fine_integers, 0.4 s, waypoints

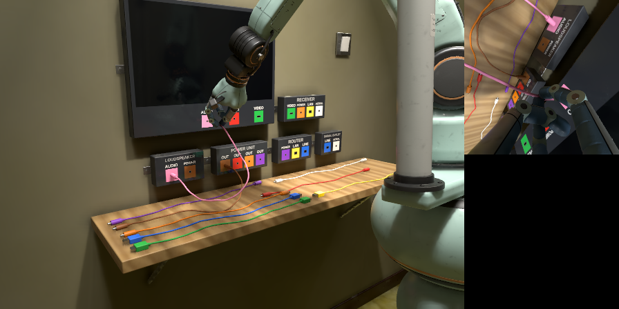R 486 240 1039, 59 -1 -81, 81 -1 59, 14, tips 0 29 102, 8 0 142, -9 -1 142. Base. Camera -368 763 1171, 81 -54 -22, -56 -83 -1
48626,23997,103937,18701,18470,6039,1425,0,2872,10181,779,-46,14189,-882,-81,14160,0,0,0

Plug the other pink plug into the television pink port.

49571,24210,103951,18586,18637,6083,1574,0,2862,10203,-940,-323,13095,833,-251,13168,20,1,-2
